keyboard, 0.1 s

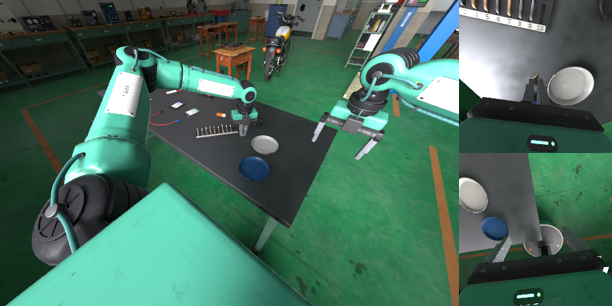R 319 316 333, 0 100 0, 78 0 -62, 110. L 66 481 599, 0 100 0, 98 0 20, 7. Camera 568, 0 72 69, 100 0 0

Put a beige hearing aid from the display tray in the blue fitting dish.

L> d6 r1 s22 x3
